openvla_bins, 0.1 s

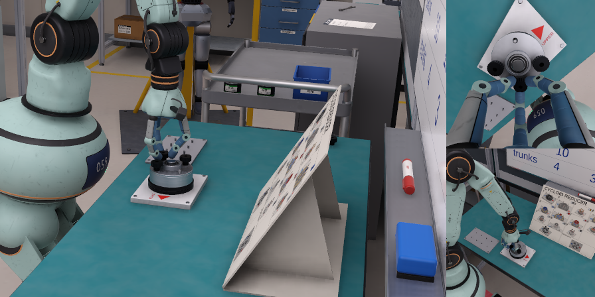R -131 8 1635, -5 94 35, -100 -6 3, 19, tips 0 -18 146, 15 9 146, -16 8 146. Base. Camera 656, 5 -94 -34

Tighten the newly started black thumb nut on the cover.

128 127 128 127 158 139 11 128 125 129 132 130 130 123 131 130 128 128 128
